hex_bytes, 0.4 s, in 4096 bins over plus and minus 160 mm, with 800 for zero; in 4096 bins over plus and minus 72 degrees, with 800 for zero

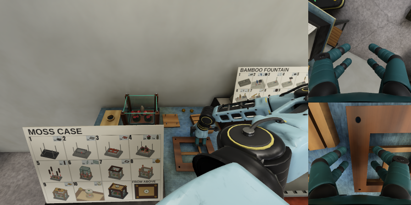R 247 625 332, 0 100 0, -1 0 -100, 51, tips 18 -34 131, 19 34 131, -19 34 131, -19 -34 131. L -551 402 -22, 0 100 0, -84 0 -55, 36, tips 19 26 131, 19 -26 131, -19 -26 131, -19 26 131. Base. Head -39 44. Camera 654, 0 70 72, 100 0 0

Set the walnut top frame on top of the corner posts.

8037F68098008008009AD8008458038007B87FC8007BA8048008418018058037FF800800800AE8800800800800800800800800800800800800800800800800800
